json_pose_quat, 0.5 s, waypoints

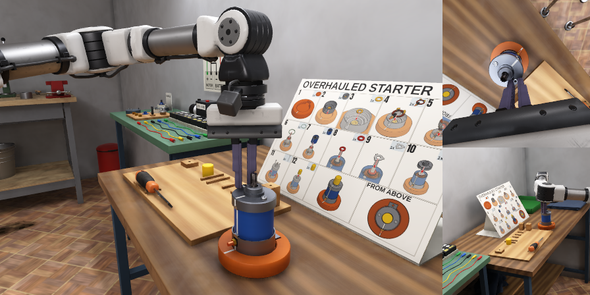R 622 -294 122, 0 -1 -100, -59 81 -1, 8. Camera 241 -568 298, 74 63 -25, 64 -77 -2
{"arm": {"position": [0.622, -0.294, 0.122], "rotation": [0.002, 0.310, -0.951, 0.005], "gripper": 0.008}}

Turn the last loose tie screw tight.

{"arm": {"position": [0.617, -0.291, 0.122], "rotation": [0.003, 0.660, -0.752, 0.002], "gripper": 0.023}}
